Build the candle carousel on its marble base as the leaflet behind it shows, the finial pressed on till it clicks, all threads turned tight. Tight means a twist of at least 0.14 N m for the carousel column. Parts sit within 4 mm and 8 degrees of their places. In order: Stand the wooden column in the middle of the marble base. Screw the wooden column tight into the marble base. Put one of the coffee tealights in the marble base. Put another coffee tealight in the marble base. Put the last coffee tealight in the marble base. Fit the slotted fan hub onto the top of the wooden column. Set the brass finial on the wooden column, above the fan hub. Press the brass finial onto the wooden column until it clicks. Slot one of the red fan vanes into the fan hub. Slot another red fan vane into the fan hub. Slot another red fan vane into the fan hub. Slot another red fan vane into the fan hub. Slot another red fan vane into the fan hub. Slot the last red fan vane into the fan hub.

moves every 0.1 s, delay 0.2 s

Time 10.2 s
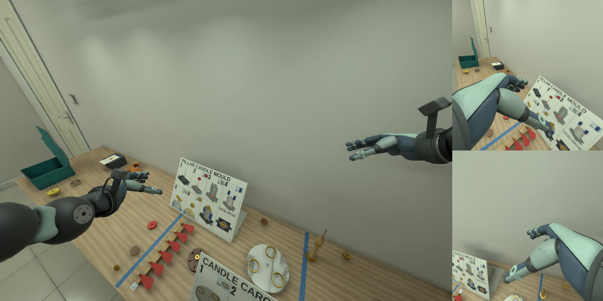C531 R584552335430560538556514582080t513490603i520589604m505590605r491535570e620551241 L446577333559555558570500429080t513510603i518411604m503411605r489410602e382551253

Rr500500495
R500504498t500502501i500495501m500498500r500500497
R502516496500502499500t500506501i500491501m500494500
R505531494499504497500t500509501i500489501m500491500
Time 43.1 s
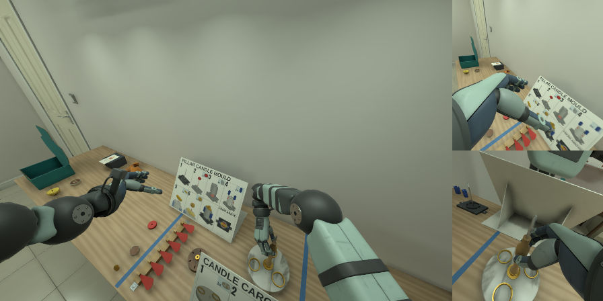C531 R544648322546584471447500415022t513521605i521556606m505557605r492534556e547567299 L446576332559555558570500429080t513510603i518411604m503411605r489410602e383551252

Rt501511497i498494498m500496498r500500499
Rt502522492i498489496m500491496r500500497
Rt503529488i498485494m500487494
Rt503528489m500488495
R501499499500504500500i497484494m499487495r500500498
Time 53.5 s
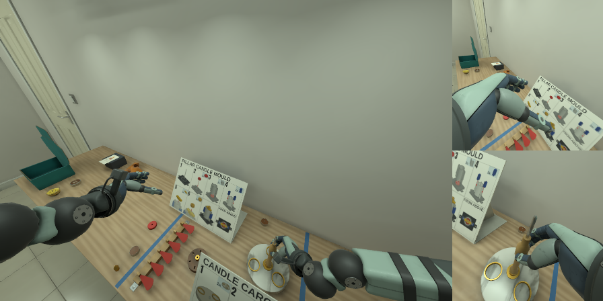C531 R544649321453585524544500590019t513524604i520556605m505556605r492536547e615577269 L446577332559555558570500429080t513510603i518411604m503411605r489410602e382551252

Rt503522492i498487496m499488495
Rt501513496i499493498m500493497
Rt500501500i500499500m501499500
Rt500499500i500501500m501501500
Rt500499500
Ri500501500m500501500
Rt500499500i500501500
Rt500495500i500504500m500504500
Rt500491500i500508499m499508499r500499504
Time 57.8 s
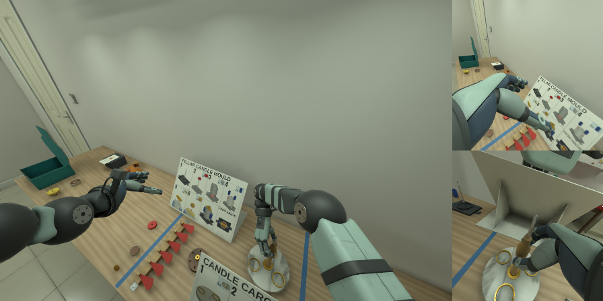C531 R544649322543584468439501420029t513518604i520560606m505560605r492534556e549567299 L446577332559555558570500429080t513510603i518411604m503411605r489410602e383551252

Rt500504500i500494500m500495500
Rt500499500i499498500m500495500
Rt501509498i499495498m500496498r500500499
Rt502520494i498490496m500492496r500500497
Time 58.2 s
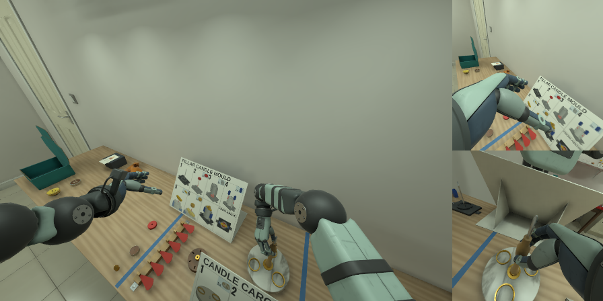C531 R544649322543584468439500420022t513521605i521554606m505556606r492534556e549567299 L446577332559555558570500429080t513510603i518411604m503411605r489410602e383551252

R501500500500501500500t503529489i498486495m499488494
R501499500500508500500
R501499500500516500500i498485495m499487495r500500498
R502499500500527500500r500500498
R503499501500535500500r500500498
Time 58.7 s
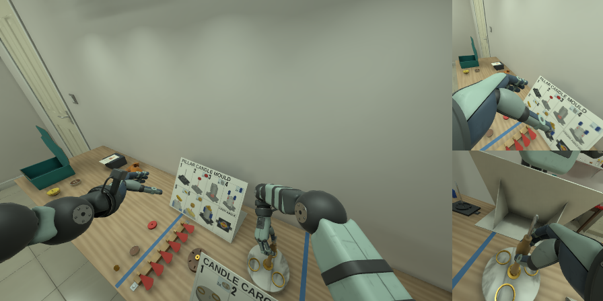C531 R544649322542584466436501423018t513523604i520554605m505555605r492534553e550568300 L446577332559555558570500429080t513510603i518411604m503411605r489410602e383551252

R503499501500542501500
R504499500501545501500r500500498
R505499499501547500500
R505499499500547500500e572511470
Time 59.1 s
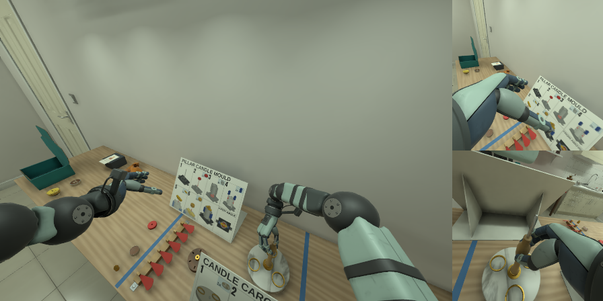C531 R544649322517584449405500468018t513523604i522553605m505555605r492534551e575568297 L446577332559555558570500429080t513510603i518411604m503411605r489410602e383551252

R505499499500548500500r500501498e570518461
R505499498500547500500e564518455
R504499498501547501500e553515452
R504499497501548501500e544514451
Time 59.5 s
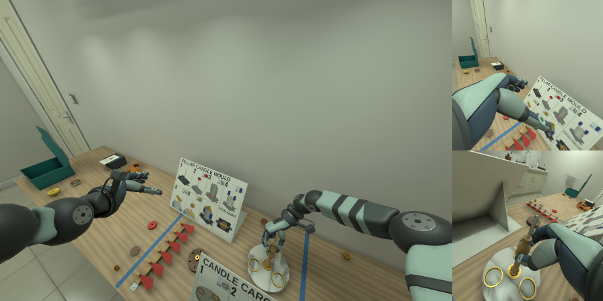C531 R544649322483585450406501534018t512523604i522553606m505555605r492535548e604573281 L446577332559555558570500429080t513510603i518411604m503411605r489410602e382551252

R504500497501548501500i496485494r500501499e535512454
R503500497500548500500e524512462
R503500496500548500500
R502500496501547501500
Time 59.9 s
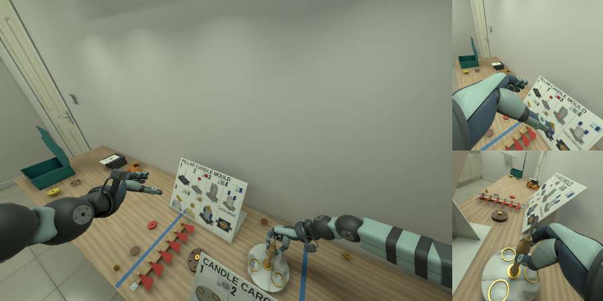C531 R544649322457585469442500581018t512524604i521553606m505555605r492535547e617577267 L446577332559555558570500429080t513510603i518411604m503411605r489410602e382551252

R501500496501544501500
R501500496500540500500
R501500497500531500500
R500500497500522500500
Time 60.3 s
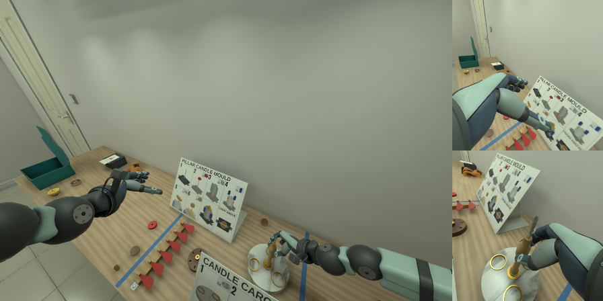C531 R544649322447585502504500600018t512523604i520554606m505555605r492536547e622580258 L446577333559555558570500429080t513510603i518411604m503411605r489410602e383551253

R501500498501513500500
R501500499501507500500
hold
hold
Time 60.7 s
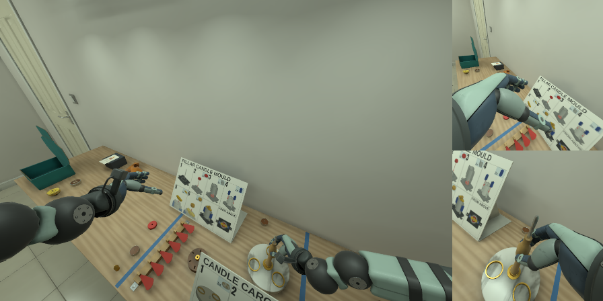C531 R544649322451585520537500593018t512523604i520553606m505555605r492536547e618579265 L446577332559555558570500429080t513510603i518411604m503411605r489410602e383551252

hold
Rt503521492i498487495m500489495
Rt501508498i499495499m500496499
Rt500499500i500501500m500501500
hold
Ri500501500m500501500
Rt500500499i500501500m500501500
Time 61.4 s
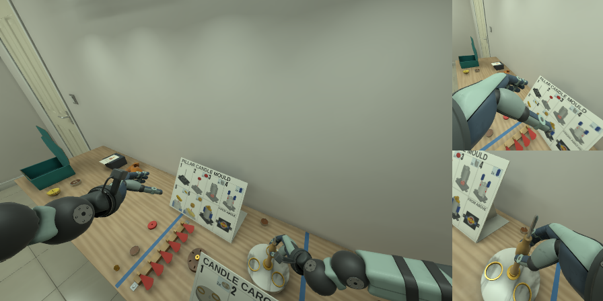C531 R544649322451585521540500592022t513521604i521555606m505556605r492536547e617579266 L446577332559555558570500429080t513510603i518411604m503411605r489410602e382551252

Rt500499500i500503500m500503500
Rt500495500i499508500m500506500r500499502
Rt500491500i499509499m500508500r500499504
Rt500493500r500499505
R500499498t500497500r500499505
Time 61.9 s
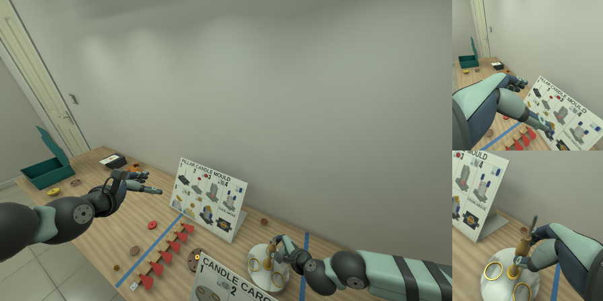C531 R544650322451585521540500592032t513517604i520562606m505562605r492535548e617579266 L446577332559555558570500429080t513510603i518411604m503411605r489410602e382551252

Ri500501500r500499504
R500499499500499500500m501500500r500499503
R501499500499492500500r500500502
R502499500499482500500e513505480
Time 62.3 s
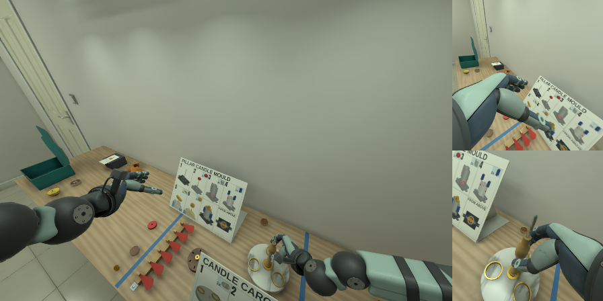C531 R544649322451585521539500592039t513513604i520565605m505565605r492534554e617579266 L446577332559555558570500429080t513510603i518411604m503411605r489410602e382551252

R502498501499470500500r500500501
R502498502500460500500
R501498504500452500500
R499499504500447500500
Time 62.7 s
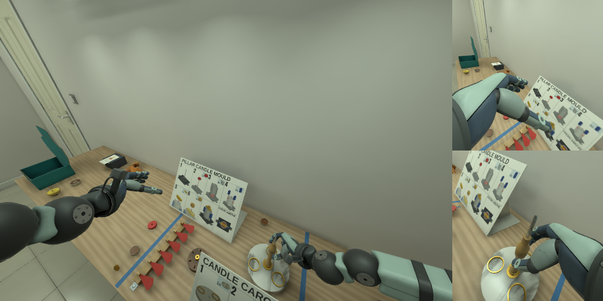C531 R544649322447585504510501600039t513513604i520565605m506565605r492534555e621580260 L446577332559555558570500429080t513510603i518411604m503411605r489410602e382551252

R497499503500445500500e481491534
R496499502500445500500
R495499501499446500500
R495498500499446500500
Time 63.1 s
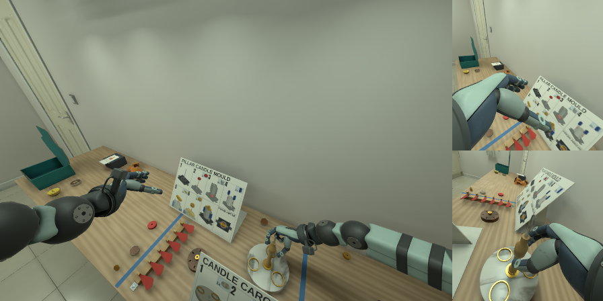C531 R545649323459585468439501580039t513513604i520565605m506565605r492534555e617577265 L446577333559555558570500429080t513510603i518411604m503411605r489410602e382551252

R494498499499446500500
R494498499500445500500
R494499499500446500500
R495499498500447500500
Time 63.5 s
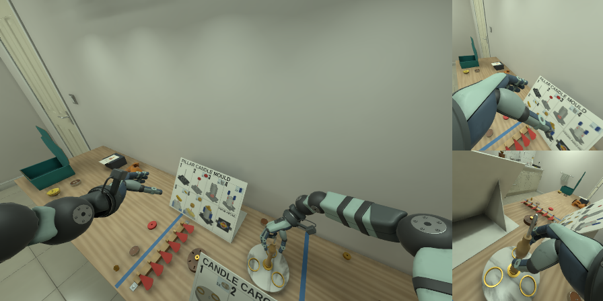C531 R544649323499585447400501504039t513513604i520565605m506565605r492534555e588569292 L446577332559555559570500429080t513510603i518411604m503411605r489410602e382551252

R495499496500450500500
R497498495500455500500
R499499496500465500500
R500499497500475500500
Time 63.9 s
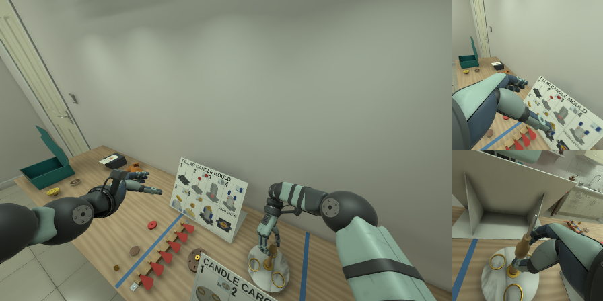C531 R544649323530585457417501444039t513513604i520565605m506565605r492534555e564568299 L446577332559555558570500429080t513510603i518411604m503411605r489410602e383551252

R500500497500485500500
R501500497500492500500
R501500498500497500500
hold
